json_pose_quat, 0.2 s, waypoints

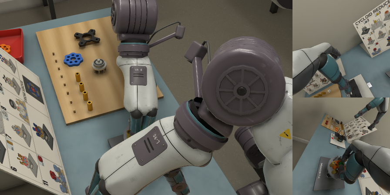R 631 39 893, 6 6 -100, 35 93 8, 5, tips 25 39 133, 27 73 135, 8 56 79. L 734 276 1047, 0 0 -100, -100 0 0, 119, tips 22 14 152, 30 -130 154, 6 -130 154. Camera 824 529 1538, -27 -65 -72, -93 37 1
{"right": {"position": [0.631, 0.039, 0.893], "rotation": [0.023, 0.178, 0.983, 0.034], "gripper": 0.005, "thumb": [0.025, 0.039, 0.133], "index": [0.027, 0.073, 0.135], "middle": [0.008, 0.056, 0.079]}, "left": {"position": [0.734, 0.276, 1.047], "rotation": [0.000, -0.707, 0.707, 0.000], "gripper": 0.119, "thumb": [0.022, 0.014, 0.152], "index": [0.030, -0.130, 0.154], "middle": [0.006, -0.130, 0.154]}}

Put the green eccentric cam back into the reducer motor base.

{"right": {"position": [0.632, 0.038, 0.892], "rotation": [0.023, 0.176, 0.983, 0.035], "gripper": 0.006, "thumb": [0.025, 0.038, 0.133], "index": [0.027, 0.074, 0.135], "middle": [0.008, 0.056, 0.078]}}
